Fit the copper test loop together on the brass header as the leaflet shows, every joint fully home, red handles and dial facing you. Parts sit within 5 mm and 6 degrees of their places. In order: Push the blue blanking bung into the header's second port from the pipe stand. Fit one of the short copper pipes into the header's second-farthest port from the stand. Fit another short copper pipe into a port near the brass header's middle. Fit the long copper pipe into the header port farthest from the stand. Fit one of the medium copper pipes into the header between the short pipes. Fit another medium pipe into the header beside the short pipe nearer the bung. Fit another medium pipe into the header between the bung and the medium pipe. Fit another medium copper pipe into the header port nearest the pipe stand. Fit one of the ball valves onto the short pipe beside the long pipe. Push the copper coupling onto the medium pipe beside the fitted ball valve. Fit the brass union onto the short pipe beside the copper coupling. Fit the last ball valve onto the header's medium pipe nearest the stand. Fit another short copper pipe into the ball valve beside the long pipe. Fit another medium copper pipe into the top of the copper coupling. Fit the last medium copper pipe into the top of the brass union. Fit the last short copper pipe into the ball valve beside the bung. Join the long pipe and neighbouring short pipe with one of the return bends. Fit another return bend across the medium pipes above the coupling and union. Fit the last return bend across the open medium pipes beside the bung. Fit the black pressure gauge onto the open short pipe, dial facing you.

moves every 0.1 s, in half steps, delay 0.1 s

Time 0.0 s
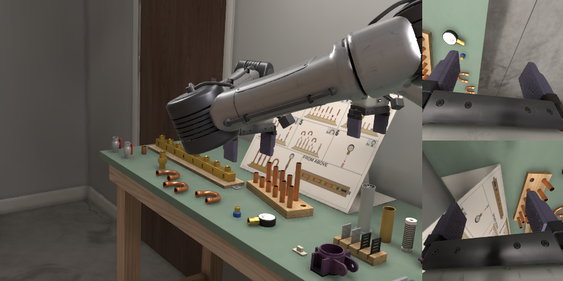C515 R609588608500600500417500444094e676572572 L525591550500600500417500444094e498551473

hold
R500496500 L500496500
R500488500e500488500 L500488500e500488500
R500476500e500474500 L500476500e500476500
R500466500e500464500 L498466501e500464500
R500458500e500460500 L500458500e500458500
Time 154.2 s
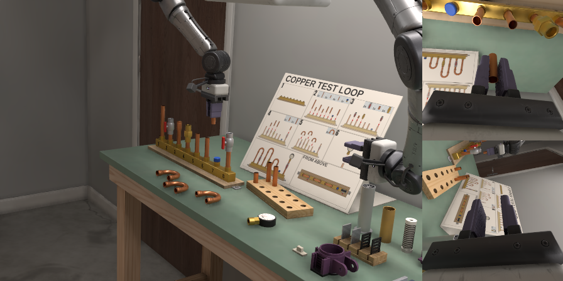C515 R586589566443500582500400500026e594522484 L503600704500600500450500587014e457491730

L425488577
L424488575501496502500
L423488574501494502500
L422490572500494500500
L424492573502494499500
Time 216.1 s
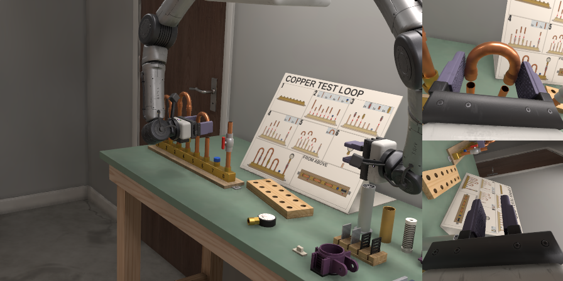C515 R586588566443500582500400500026e594522484 L499607695583496556556500417078e458533699

hold
L499510498502500499500
L499518498
L501520497
L501516502
L501514502
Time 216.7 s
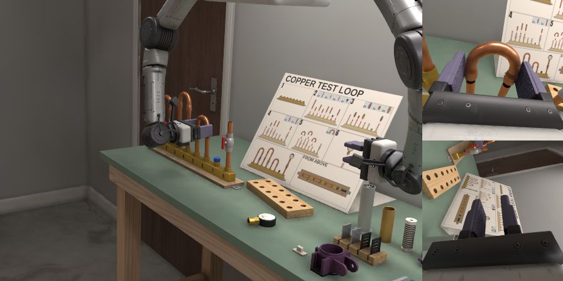C515 R586589566443500582500400500026e594522484 L499610695583495556556500417078e460536696

L500514500
L501516497
L500516500
L500516500
L500514500
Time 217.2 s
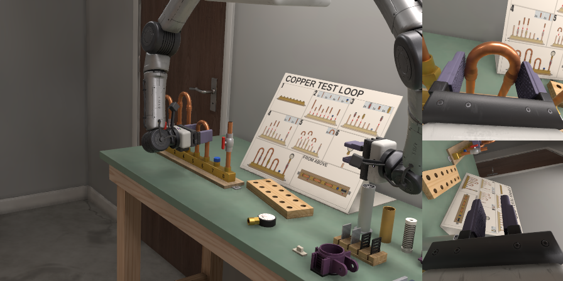C515 R586588566443500582500400500026e594522484 L499614695583495556556500417078e462539693

L500508500
hold
hold
L502500499500500500500
hold
L500500500
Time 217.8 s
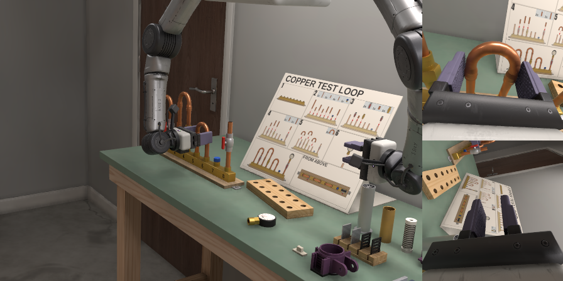C515 R586589566443500582500400500026e594522484 L499615695583494556556500417078e462540692

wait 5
L500500500500500500513
hold
hold
hold
hold
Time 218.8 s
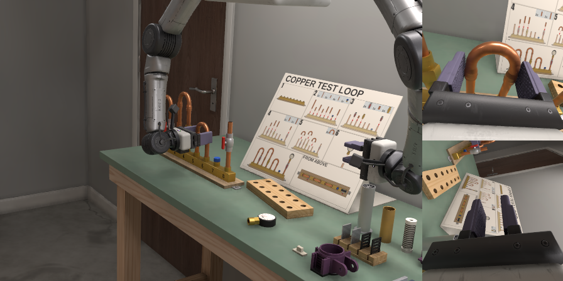C515 R586588566443500582500400500026e594522484 L499615695583494556556500417087e462540692

hold
hold
L489502493
L473506481499500503500
L467506464
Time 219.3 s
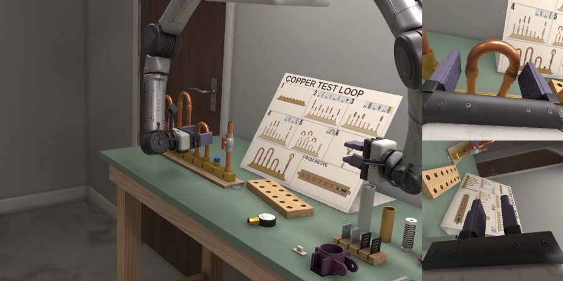C515 R586588566443500582500400500026e594522484 L496616693583495556556500417091e461540691

L474504448499500505477
L494508434495500515500
L516512425489500525500
L531512423486500531500
L539512424484502532500
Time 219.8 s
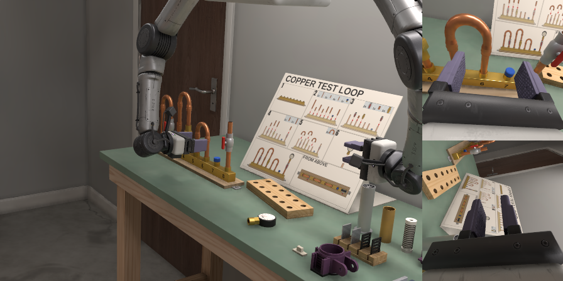C515 R586588566443500582500400500026e594522484 L497618675582513556556504417069e458540687

L539514428485502534500
L540514430485502534500e505504501
L542512429484504532500
L542512429484504532500
L539512428484504532500
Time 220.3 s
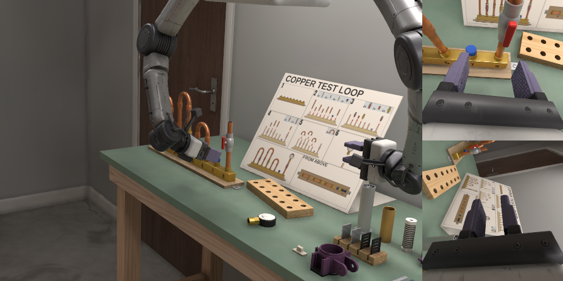C515 R586588566443500582500400500026e594522484 L508622655573546550552509415068e459541686

L538512427483504533500
L538512427483504533500
L538512427484504532500e522522475
L538512427484506532500
L538510427484506532500
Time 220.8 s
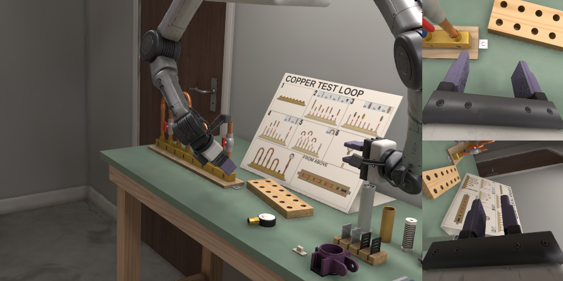C515 R586588566443500582500400500026e594522484 L518625635556574538545512411068e464546679

L538510427483506533500
L538510427482506532500
L538508427482506532500
L535508426482506532500
L535508426482506532500
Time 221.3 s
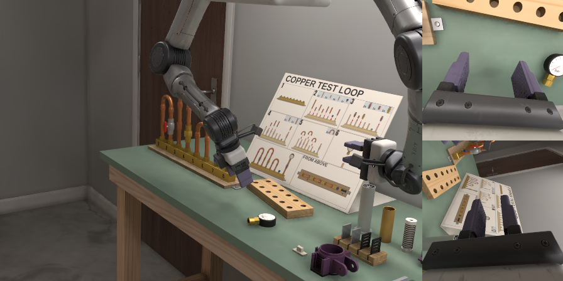C515 R586589566443500582500400500026e594522484 L529628614532592521536509407068e473553668

L536508428482506532500
L538508427482506532500
L537510425481506530500
L535512426483506526500
L536518430488504519500
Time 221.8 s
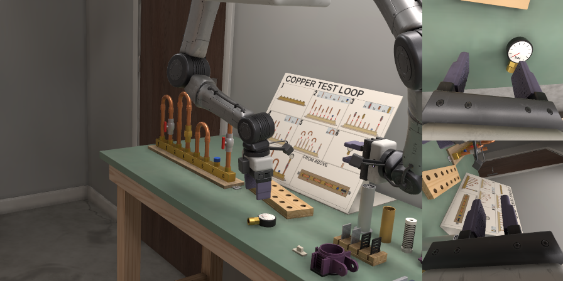C515 R586588566443500582500400500026e594522484 L539631594505600504529502404068e489559653

L530522448493502511500
L516524472496502505500
L504518491
L501508497
hold
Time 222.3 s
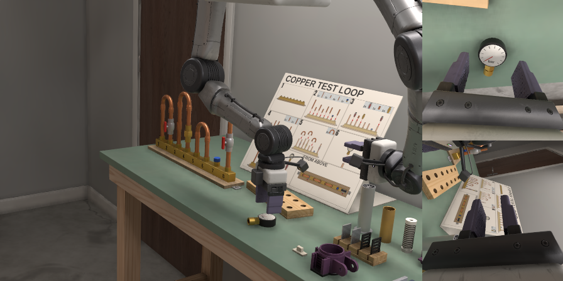C515 R586589566443500582500400500026e594522484 L543636586500600500527500404068e496560646

hold
L498502501
L498516501
L498530501500502500500
L498536501
L500536500
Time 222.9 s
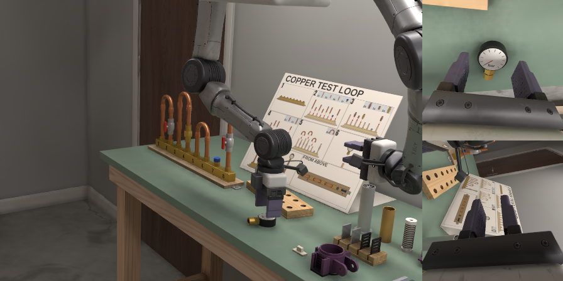C515 R586589566443500582500400500026e594522484 L543640586500600500527500404068e498560645

L500532500
L500524500
L500512500
L500504500
hold
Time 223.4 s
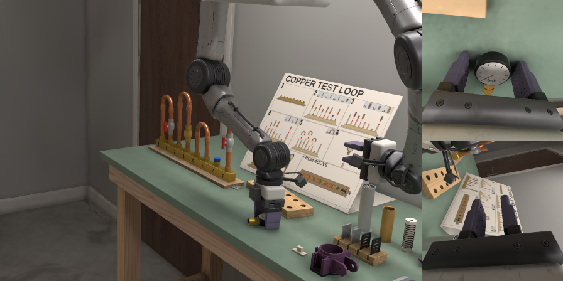C515 R586588566443500582500400500026e594522484 L543646586500600500527500404068e500560643

L500500500500500500460
L500500500500500500460
L500500500500500500460
L500500500500500500460
L500500500500500500460
L500500500500500500460
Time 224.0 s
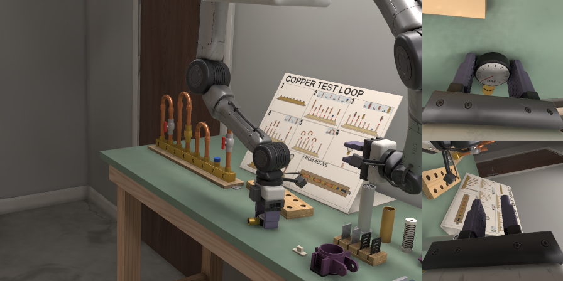C515 R586589566443500582500400500026e594522484 L543647586500600500527500404050e500560643

L500496500500500500490
L499480505500500500490
L497464511501500497490
L492452530507496489500
L487446549514494480500
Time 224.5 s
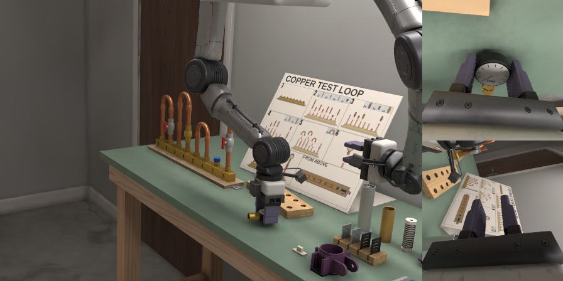C515 R586588566443500582500400500026e594522484 L542641588502600501527500404049e495560648

L483446559517494474500
L485450558519494470500
L485454558520492467500
L485454558520492467500
L485454558520494467500
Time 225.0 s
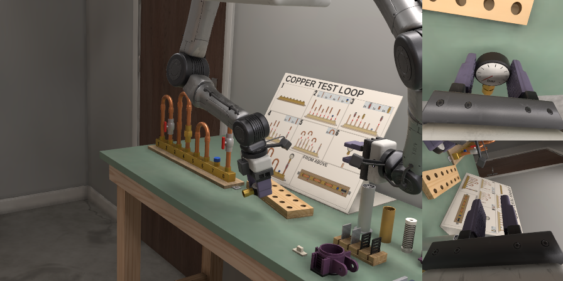C515 R586588566443500582500400500026e594522484 L538627604527594518535508407049e481557661

L488454558519494465500
L486452559517492467500
L485452558517494467500
L484452556517494467500
L485452558517494467500
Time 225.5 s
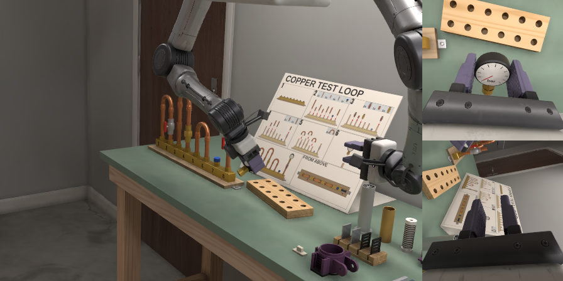C515 R586589566443500582500400500026e594522484 L534614620553577535543511411049e470551672

L483450559517494467500
L485450558517494467500
L484450556516496465500
L484450556516496465500
L482450557515496466500
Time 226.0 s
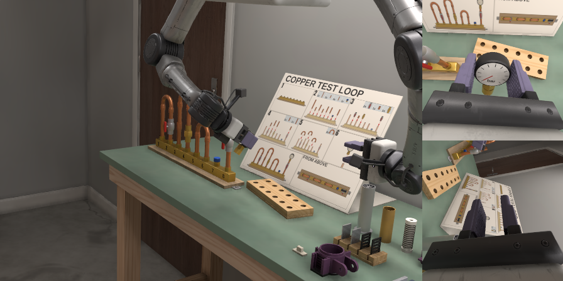C515 R586588566443500582500400500026e594522484 L530600636572550548551509414049e463545682

L481450555515496466500e489476541
L481448555516498465500
L484448556516498465500
L482450557515498466500
L481452558514498469500
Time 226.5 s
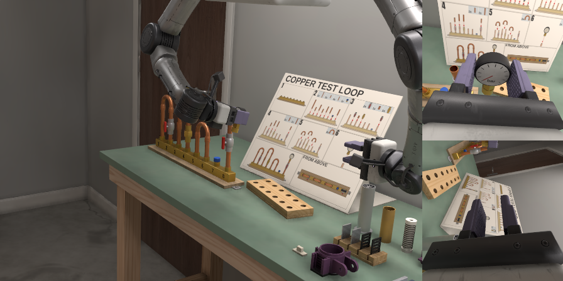C515 R586589566443500582500400500026e594522484 L525585651582517555555503417049e460537693

L481458558511498475500
L482468552509500483500
L488488535504500491500
L494506517
L499510505
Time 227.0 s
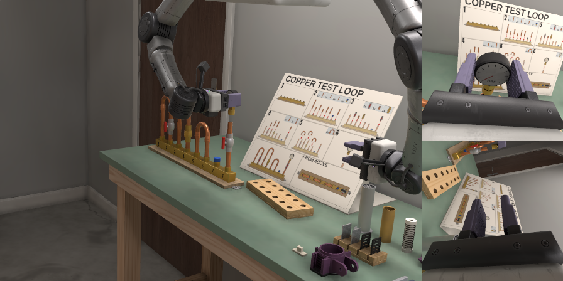C515 R586589567443500582500400500026e594522484 L521578664583499556556500417049e458532700

hold
hold
hold
L500510500
L500520500
